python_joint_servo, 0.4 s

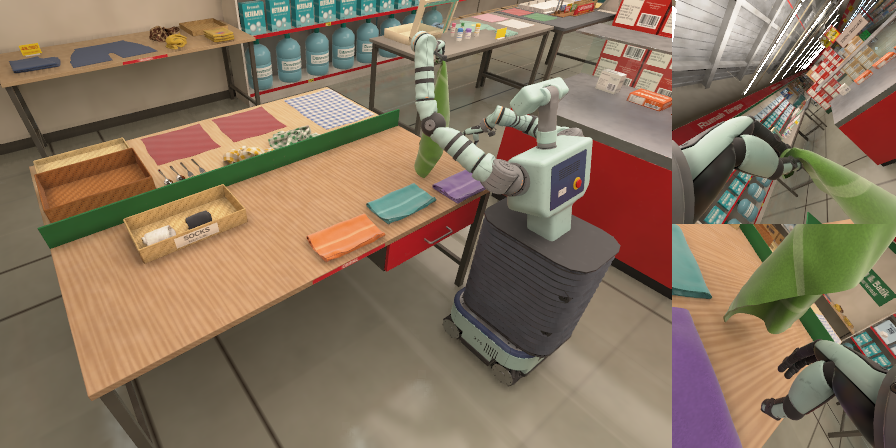R joints 80 50 -41 131 94 -119 101, 491 -63 892, 5 2 -100, 92 39 5, 40, tips 12 13 104, 18 66 105, 3 66 105. L joints 120 42 -11 55 126 -110 19, 603 91 1283, 19 -49 -85, -33 78 -53, 0, tips 17 -31 105, 18 -43 106, 4 -34 103. Torso joints 112. Base. Camera -516 1408 1814, 62 -45 -64, -58 -81 0
right.servo_j([1.403, 0.864, -0.722, 2.285, 1.636, -2.069, 1.767])
right.gripper.move(0.040)
right.move_thumb(0.012, 0.013, 0.104)
right.move_index(0.018, 0.066, 0.105)
right.move_middle(0.003, 0.066, 0.105)
left.servo_j([2.092, 0.735, -0.193, 0.959, 2.192, -1.920, 0.324])
left.gripper.move(0.000)
left.move_thumb(0.017, -0.031, 0.105)
left.move_index(0.018, -0.043, 0.106)
left.move_middle(0.004, -0.034, 0.103)
torso.move(0.112)
base.move(0.000, 0.000, 0.000)

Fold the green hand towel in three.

right.move_index(0.018, 0.065, 0.105)
right.move_middle(0.003, 0.065, 0.105)
left.servo_j([2.085, 0.692, -0.131, 0.890, 2.273, -1.932, 0.204])
left.move_thumb(0.017, -0.066, 0.086)
left.move_index(0.015, -0.019, 0.093)
left.move_middle(0.005, -0.027, 0.099)
